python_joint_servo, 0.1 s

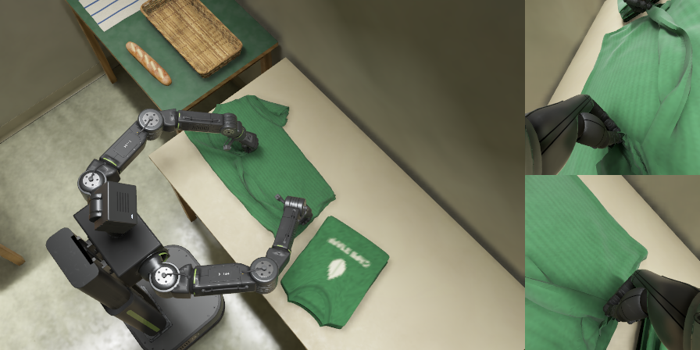R joints 85 42 -102 75 82 -63 37, 592 -248 44, -39 0 -92, 92 0 -39, 0, tips 9 37 104, 15 37 103, 3 44 106, -10 38 102, -24 40 92. L joints 83 24 -102 61 97 -47 -11, 638 101 36, -12 12 -99, -68 72 17, 0, tips 11 -33 105, 14 -43 105, 2 -39 106, -10 -38 103, -23 -40 92. Torso joints 688. Base. Camera 118 -734 2030, 23 33 -92, 77 -64 -4
right.servo_j([1.491, 0.726, -1.774, 1.311, 1.426, -1.105, 0.641])
right.gripper.move(0.000)
right.move_thumb(0.009, 0.037, 0.104)
right.move_index(0.015, 0.037, 0.103)
right.move_middle(0.003, 0.044, 0.106)
right.move_ring(-0.010, 0.038, 0.102)
right.move_little(-0.024, 0.040, 0.092)
left.servo_j([1.454, 0.412, -1.783, 1.068, 1.694, -0.823, -0.195])
left.gripper.move(0.000)
left.move_thumb(0.011, -0.033, 0.105)
left.move_index(0.014, -0.043, 0.105)
left.move_middle(0.002, -0.039, 0.106)
left.move_ring(-0.010, -0.038, 0.103)
left.move_little(-0.023, -0.040, 0.092)
torso.move(0.688)
base.move(0.000, 0.000, 0.000)

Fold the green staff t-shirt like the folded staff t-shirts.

right.servo_j([1.466, 0.665, -1.763, 1.191, 1.482, -1.138, 0.566])
right.move_thumb(0.015, 0.056, 0.096)
right.move_index(0.016, 0.030, 0.100)
right.move_middle(0.004, 0.037, 0.103)
right.move_ring(-0.011, 0.038, 0.102)
right.move_little(-0.023, 0.041, 0.092)
left.servo_j([1.457, 0.387, -1.791, 1.034, 1.694, -0.850, -0.182])
left.gripper.move(0.001)
left.move_thumb(0.015, -0.055, 0.096)
left.move_index(0.016, -0.030, 0.100)
left.move_middle(0.004, -0.032, 0.103)
left.move_ring(-0.010, -0.039, 0.103)
left.move_little(-0.023, -0.041, 0.092)
